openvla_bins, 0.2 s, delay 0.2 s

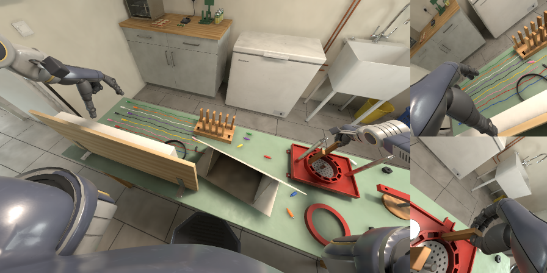R 617 29 626, 25 61 75, 38 -78 51, 7, tips 15 36 124, 24 57 125, 7 59 125, -10 43 56, -22 42 51. L -318 -111 444, 0 59 81, -33 77 -56, 96, tips 15 12 123, 23 -106 124, 6 -106 125, -10 -40 66, -21 -39 60. Base. Camera 1467, 0 -59 -81

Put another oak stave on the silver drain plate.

128 130 131 128 128 128 0 128 128 128 128 128 128 128 128 128 128 128 128 128 128 128 128 128 128 128 128 128 255 128 128 128 128 128 128 128 128 128 128 128 128 128 128 128 128 128 128
